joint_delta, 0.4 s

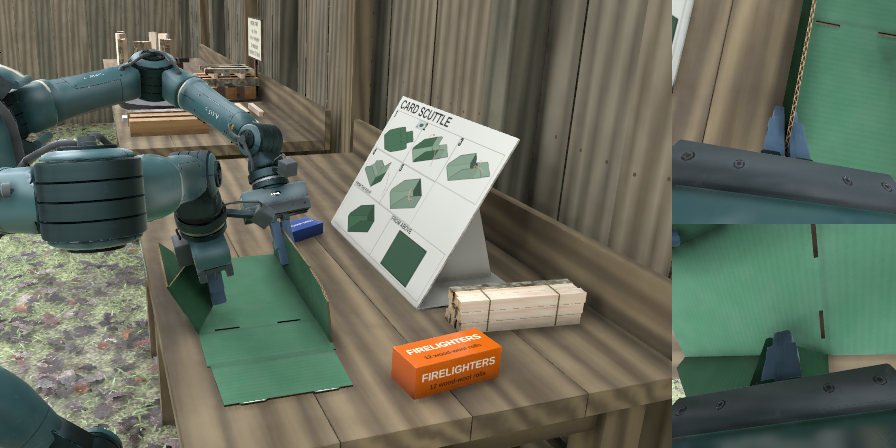R joints 100 28 -104 112 -90 61 -109, 413 -9 40, 11 28 -95, 24 -94 -25, 0. L joints 104 44 -115 97 -69 44 -38, 523 124 42, 20 -49 -85, -97 -19 -12, 2. Torso joints 259. Base. Camera 465 -936 474, 12 94 -33, 99 -12 3

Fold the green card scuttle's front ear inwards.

R522555526471565538406501 L463466540398611602434498 B500500500
